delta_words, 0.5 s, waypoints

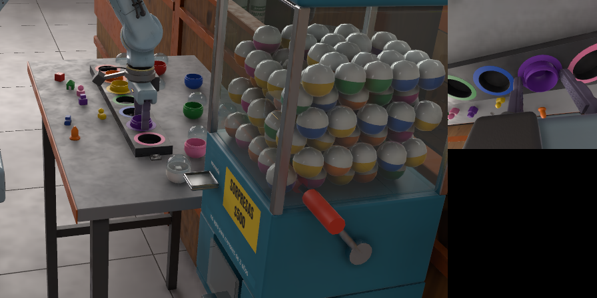R -145 665 1540, 0 100 0, 34 0 -94, 56. Base. Camera 703, 3 43 90, 100 -8 0

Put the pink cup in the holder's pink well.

R right 1 up 12 tipaway 0
